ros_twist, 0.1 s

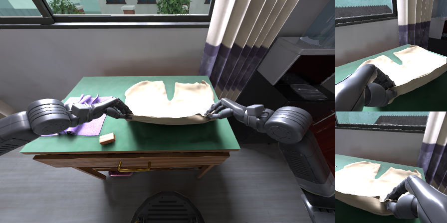R 454 -170 270, 14 59 -80, 98 1 18, 0, tips 16 45 124, 23 53 126, 8 53 126, -12 47 122, -28 49 109. L 449 158 271, 5 -55 -83, -96 20 -19, 0, tips 17 -46 124, 22 -57 127, 4 -50 127, -13 -47 122, -27 -49 109. Base. Head 0 39. Camera 168 0 632, 65 0 -76, 0 -100 0

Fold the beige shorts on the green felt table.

right_twist: {linear: {x: -0.089, y: -0.009, z: -0.078}, angular: {x: 0.01, y: 0.06, z: -0.01}}
right_gripper: {position: 0.000}
right_thumb: {thumb_x: 0.000, thumb_y: 0.000, thumb_z: 0.000}
right_index: {index_x: 0.000, index_y: 0.000, index_z: 0.000}
right_middle: {middle_x: 0.000, middle_y: 0.000, middle_z: 0.000}
right_ring: {ring_x: 0.000, ring_y: 0.000, ring_z: 0.000}
right_little: {little_x: 0.000, little_y: 0.000, little_z: 0.000}
left_twist: {linear: {x: -0.084, y: 0.003, z: -0.077}, angular: {x: -0.08, y: 0.10, z: -0.11}}
left_gripper: {position: 0.000}
left_thumb: {thumb_x: 0.000, thumb_y: 0.000, thumb_z: 0.000}
left_index: {index_x: 0.000, index_y: 0.000, index_z: 0.000}
left_middle: {middle_x: 0.000, middle_y: 0.000, middle_z: 0.000}
left_ring: {ring_x: 0.000, ring_y: 0.000, ring_z: 0.000}
left_little: {little_x: 0.000, little_y: 0.000, little_z: 0.000}
cmd_vel: {linear: {x: 0.000, y: 0.000}, angular: {z: 0.00}}
head: {pan: 0.00, tilt: 0.00}
